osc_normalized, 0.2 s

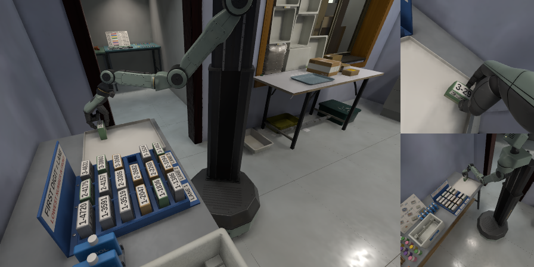R 229 -679 75, -4 6 -100, 54 -84 -7, 22, tips 19 27 148, 20 85 150, 8 52 89, -13 48 79. Base. Camera 1047 -25 587, -84 -12 -54, -13 99 -1

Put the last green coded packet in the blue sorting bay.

[0.000, 0.000, 0.000, 0.000, 0.000, 0.000, 0.75, 0.000, 0.034, 0.000, 0.007, -0.029, 0.000, 0.000, 0.000, 0.000, 0.000, 0.000, 0.000, 0.000, 0.000, 0.000]
